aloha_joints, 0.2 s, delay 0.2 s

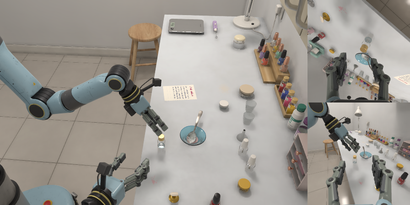R joints 28 3 85 76 -72 109, 602 -53 195, 39 91 -16, 92 -38 9, 65. L joints 35 -11 89 -6 -87 -147, 652 145 130, 56 -9 -82, -41 83 -37, 60. Torso joints 409. Camera 716 -516 856, -9 73 -68, 99 10 -2
[0.607, -0.200, 1.560, -0.106, -1.516, -2.562, 0.58, 0.485, 0.049, 1.486, 1.323, -1.258, 1.909, 0.63, 0.409]

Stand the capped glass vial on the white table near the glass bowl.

done
